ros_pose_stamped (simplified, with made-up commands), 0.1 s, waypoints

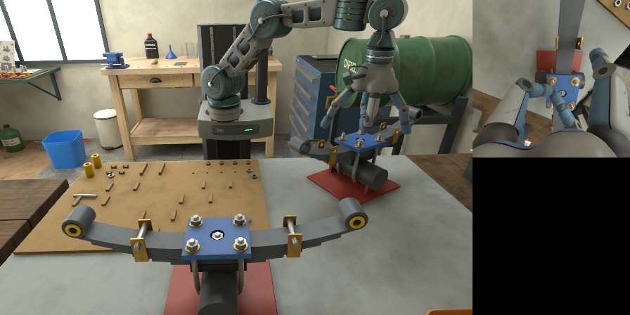R 524 373 205, -1 0 -100, -96 26 1, 0, tips 0 -9 153, 98 0 155, 0 9 154, -98 0 155. Base. Camera 1217 35 487, -89 1 -46, 2 100 -2
pose: {position: {x: 0.5244, y: 0.3728, z: 0.2047}, orientation: {x: 0.606, y: -0.795, z: -0.002, w: 0.005}}
gripper: {position: 0.0000}
thumb: {thumb_x: 0.0000, thumb_y: -0.0094, thumb_z: 0.1531}
index: {index_x: 0.0978, index_y: 0.0000, index_z: 0.1553}
middle: {middle_x: 0.0000, middle_y: 0.0091, middle_z: 0.1537}
ring: {ring_x: -0.0979, ring_y: 0.0000, ring_z: 0.1552}
base: {forward: 0.0000, left: 0.0000, turn_left: 0.000}

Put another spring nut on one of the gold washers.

pose: {position: {x: 0.5259, y: 0.3733, z: 0.1916}, orientation: {x: 0.603, y: -0.798, z: -0.002, w: 0.001}}
thumb: {thumb_x: 0.0000, thumb_y: 0.0131, thumb_z: 0.1366}
index: {index_x: 0.0979, index_y: 0.0000, index_z: 0.1552}
middle: {middle_x: 0.0000, middle_y: -0.0273, middle_z: 0.1210}
base: {forward: -0.0001, left: 0.0000, turn_left: 0.001}
